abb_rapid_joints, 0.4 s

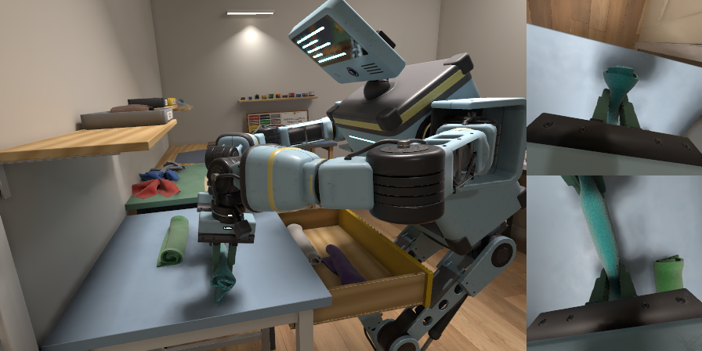R joints 117 3 -86 66 -98 72 -29, 613 75 813, 16 27 -95, 99 0 17, 17. L joints 123 39 -94 90 83 -78 -38, 608 210 813, 17 -4 -99, 99 0 17, 18. Torso joints 311. Base. Camera 614 795 1162, -17 -95 -25, -98 19 -5
T_ROB_R: MoveAbsJ [117.1,3.1,-86.1,65.9,-98.2,72.5,-28.5], vmax, fine, tool0;
T_ROB_R: g_MoveTo 17.5;
T_ROB_L: MoveAbsJ [122.6,38.9,-93.6,89.9,83.2,-78.3,-38.2], vmax, fine, tool0;
T_ROB_L: g_MoveTo 17.8;
Set_torso [311.2];
Set_base [0.0,0.0,0.0];

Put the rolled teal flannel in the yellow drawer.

T_ROB_R: MoveAbsJ [117.6,9.2,-86.6,80.7,-99.7,73.8,-19.5], vmax, fine, tool0;
T_ROB_R: g_MoveTo 16.1;
T_ROB_L: MoveAbsJ [124.2,41.8,-94.4,100.8,82.9,-79.5,-30.3], vmax, fine, tool0;
T_ROB_L: g_MoveTo 15.4;
